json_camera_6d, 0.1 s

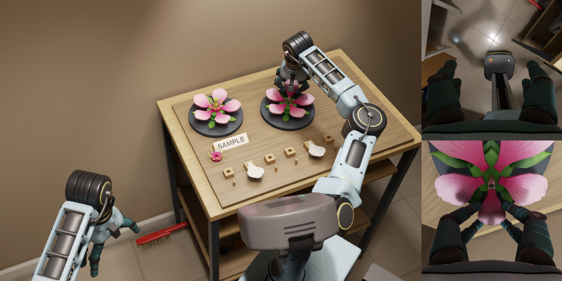R 266 -182 1521, 8 40 91, -97 -17 16, 30, tips 19 -23 131, 19 23 130, -19 24 131, -19 -23 130. L -227 235 1041, 1 65 76, 61 -61 51, 112, tips 19 66 131, 19 -66 131, -19 -66 131, -19 66 131. Base. Camera 1132, -1 -65 -76
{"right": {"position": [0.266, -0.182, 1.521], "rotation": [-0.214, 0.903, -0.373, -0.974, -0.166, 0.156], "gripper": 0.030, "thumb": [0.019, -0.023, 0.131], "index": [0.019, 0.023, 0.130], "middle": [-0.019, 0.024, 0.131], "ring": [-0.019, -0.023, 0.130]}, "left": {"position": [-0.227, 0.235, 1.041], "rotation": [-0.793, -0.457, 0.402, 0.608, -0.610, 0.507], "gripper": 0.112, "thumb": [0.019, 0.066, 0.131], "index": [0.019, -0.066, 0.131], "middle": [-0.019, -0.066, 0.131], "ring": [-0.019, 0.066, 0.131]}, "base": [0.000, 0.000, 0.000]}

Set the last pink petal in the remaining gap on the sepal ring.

{"right": {"position": [0.266, -0.180, 1.523], "rotation": [-0.214, 0.903, -0.372, -0.974, -0.167, 0.155], "gripper": 0.016, "thumb": [0.019, -0.015, 0.129], "index": [0.020, 0.011, 0.127], "middle": [-0.018, 0.013, 0.128], "ring": [-0.018, -0.013, 0.128]}, "left": {"position": [-0.227, 0.235, 1.041], "rotation": [-0.793, -0.457, 0.402, 0.608, -0.610, 0.508], "gripper": 0.112, "thumb": [0.019, 0.066, 0.131], "index": [0.019, -0.066, 0.131], "middle": [-0.019, -0.066, 0.131], "ring": [-0.019, 0.066, 0.131]}, "base": [0.000, 0.000, 0.000]}
